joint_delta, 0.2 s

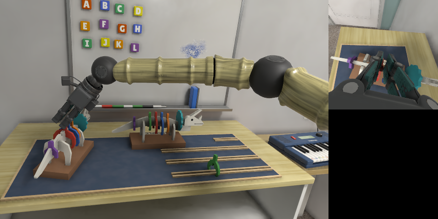R joints 102 10 76 65 108 45 -4, 979 205 167, 36 52 -77, 82 -57 -1, 12. Torso joints 498. Base. Camera 186 316 485, 79 -51 -33, -52 -85 8

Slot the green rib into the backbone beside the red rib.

R516515502520502508510500
